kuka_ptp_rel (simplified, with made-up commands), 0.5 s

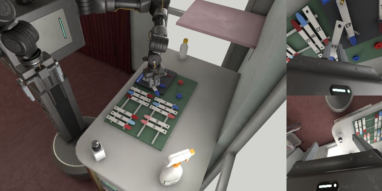R joints 133 28 -94 138 -70 37 -155, 340 -160 404, 0 0 -100, 0 100 0, 110. L joints 86 49 -107 108 -71 -9 118, 462 343 89, 1 0 -100, 50 87 0, 20. Torso joints 901. Base. Camera 908 -328 952, -39 51 -77, 78 63 2

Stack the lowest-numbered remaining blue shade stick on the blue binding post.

R: PTP_REL {A1 -0.13, A2 0.03, A3 -0.10, A4 -0.02, A5 -0.03, A6 -0.15, A7 -0.11}
L: PTP_REL {A1 -2.76, A2 9.38, A3 1.92, A4 3.38, A5 -0.19, A6 -2.23, A7 28.52}
L: GRIP(15.7)
